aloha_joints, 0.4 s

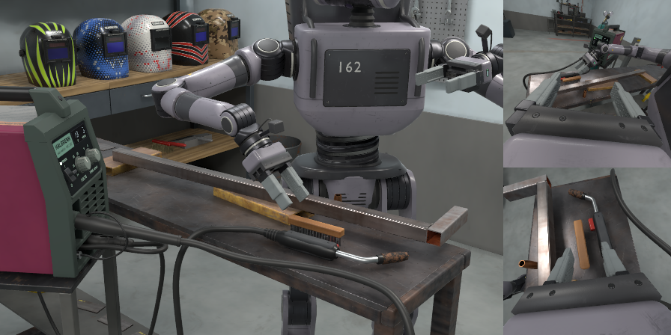R joints 59 62 -64 103 -94 46 -14, 530 -235 89, 48 53 -70, 74 -67 0, 52. L joints 32 53 -13 139 -85 50 -9, 361 107 299, 35 -92 -19, -93 -35 -2, 94. Torso joints 417. Camera 1761 -394 568, -95 6 -31, 6 100 0
[0.552, 0.934, -0.224, 2.419, -1.483, 0.870, -0.154, 1.00, 1.029, 1.078, -1.120, 1.793, -1.644, 0.804, -0.248, 0.56, 0.417]

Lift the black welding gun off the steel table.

[0.552, 0.934, -0.224, 2.420, -1.482, 0.870, -0.154, 1.00, 1.018, 1.013, -1.080, 1.556, -1.439, 0.845, -0.587, 0.56, 0.417]
